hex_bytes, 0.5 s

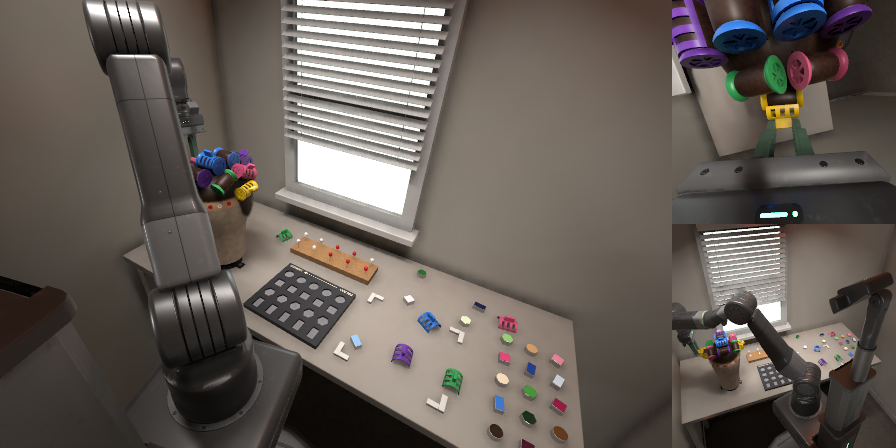R -394 384 859, 10 98 -16, -61 -7 -79, 23. Base. Camera 672, 4 56 83, 100 -6 0

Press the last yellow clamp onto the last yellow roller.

8F07F08AE800800800FFF802801804
